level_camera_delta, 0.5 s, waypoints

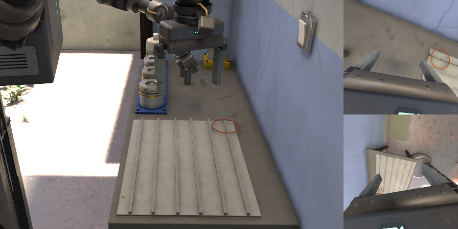R 40 292 672, 0 100 0, -90 0 -43, 110. L 126 577 1391, 57 82 9, 14 0 -99, 109. Base. Camera 700, 1 47 88, 100 -2 0

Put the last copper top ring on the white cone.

R500500500 L577541317500565500500 B500500500
